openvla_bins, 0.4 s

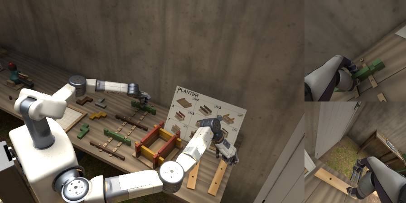R 358 285 1227, -2 76 65, 88 33 -35, 54, tips 15 12 124, 24 81 125, 6 81 125, -10 40 66, -22 39 59. L -59 27 1691, -2 76 65, -48 56 -68, 9, tips 15 -35 124, 24 -58 126, 6 -59 125, -10 -40 64, -21 -39 57. Base. Camera 1994, 2 -77 -64

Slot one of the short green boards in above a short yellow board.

128 128 128 128 128 128 143 128 128 128 128 128 128 128 128 128 128 128 128 128 128 128 135 111 98 128 130 130 0 128 128 128 128 129 128 128 129 128 128 128 125 128 128 126 128 128 128
